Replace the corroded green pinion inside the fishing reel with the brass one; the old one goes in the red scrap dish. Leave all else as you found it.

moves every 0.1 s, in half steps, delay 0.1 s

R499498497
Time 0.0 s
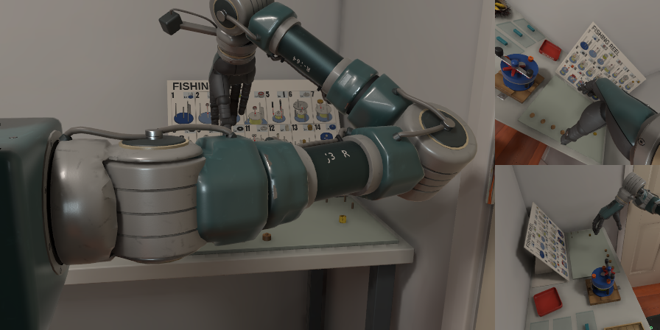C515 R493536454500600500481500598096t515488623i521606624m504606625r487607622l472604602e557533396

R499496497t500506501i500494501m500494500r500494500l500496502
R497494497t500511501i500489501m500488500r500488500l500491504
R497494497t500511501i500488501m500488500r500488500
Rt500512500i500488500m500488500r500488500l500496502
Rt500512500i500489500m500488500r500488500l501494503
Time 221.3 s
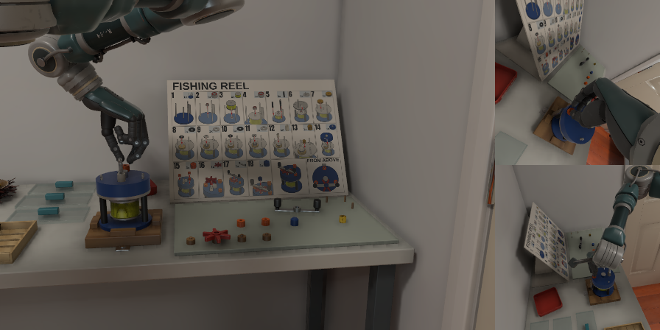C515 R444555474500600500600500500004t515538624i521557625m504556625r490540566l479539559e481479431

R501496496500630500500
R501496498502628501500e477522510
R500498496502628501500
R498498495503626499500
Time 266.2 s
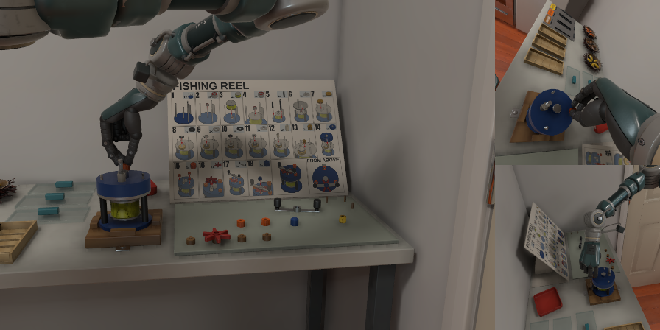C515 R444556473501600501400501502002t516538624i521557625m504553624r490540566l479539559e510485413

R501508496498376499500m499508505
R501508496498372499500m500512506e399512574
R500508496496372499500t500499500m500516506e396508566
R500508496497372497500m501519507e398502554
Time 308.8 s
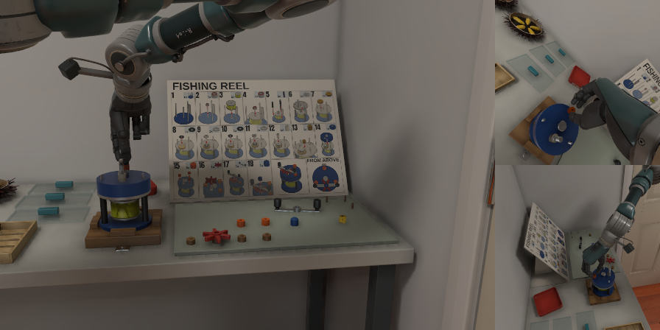C515 R444554473500600499478501598009t515535625i524559626m507559626r490540566l479539559e515480408

R497498501503614499500t501512496i499494498m499494497r500500498l500500499
R497498501501620498500t500501500i500498500m500499500r500500499l501500500
R500496500501622498500r500500501
R501498498501622496500r500500501l500500501
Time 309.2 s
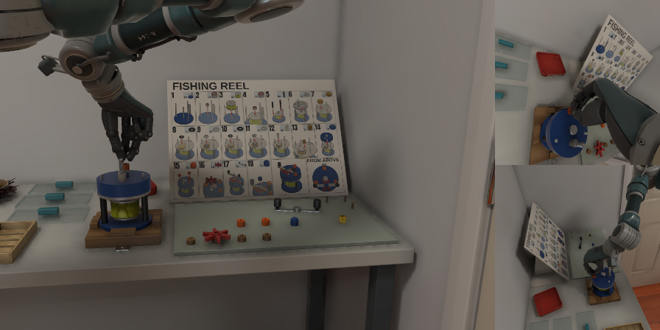C515 R444554474499600500554501584000t516541624i523555625m506555625r490540565l479539559e501481421

R501498498501622496500m500501500e414510554
R499500497501622498500e410482546
R501496496501622498500e413470538
R501494496501622498500e426474528
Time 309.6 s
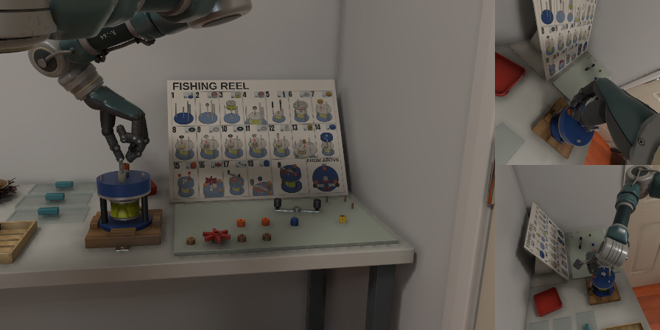C515 R444554474500600500599500516003t515538625i524555626m506556625r490540566l478539560e484479430

R501498496500622500500e440490521
R501500496502622501500e455502516
R500496496502620501500
R498496495502620501500
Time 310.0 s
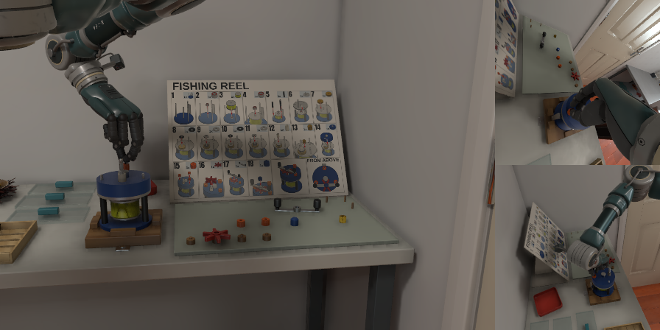C515 R444554473500600500576500436003t515538625i524555626m506556625r490540566l478539560e475479433

R498500495500620500500
R500500496500620500500
R500500494502620501500e549518485
R499500493502620501500
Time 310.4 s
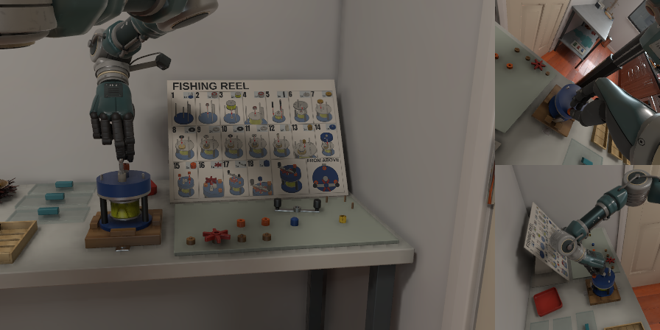C515 R444554473501600500503500400003t515538625i524555626m506556625r490540566l478539560e481484432

R497500492502620501500
R496500494502620501500
R498498495502620501500
R498498495502620501500
